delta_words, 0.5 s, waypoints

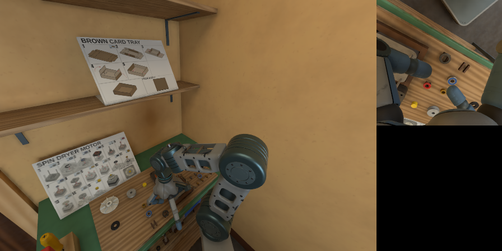R -90 611 362, 1 100 0, -89 1 -46, 38, tips 0 -27 127, 124 0 138, 0 30 129, -123 0 138. Base. Camera 732, 0 50 87, 100 0 0

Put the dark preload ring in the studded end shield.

R left 21 down 65 near 7 ccw 1 tipleft 1 close 6t500501501i500500499m500495499r499500500 B500500500
